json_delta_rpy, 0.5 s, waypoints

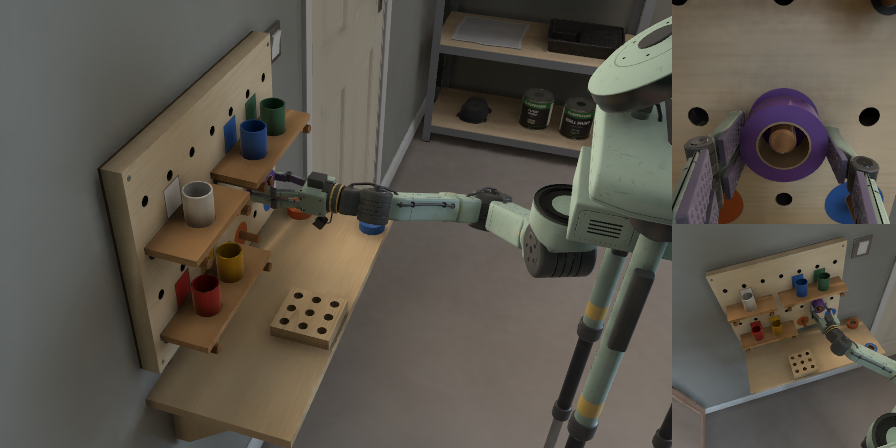R 849 -38 229, 100 0 0, 0 -100 0, 64. Base. Camera 311 1156 1100, 24 -76 -60, -95 -31 2

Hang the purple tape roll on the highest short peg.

{"arm": {"position": {"x": 1.3, "y": 0.0, "z": -1.0}, "grip": 0.66}}
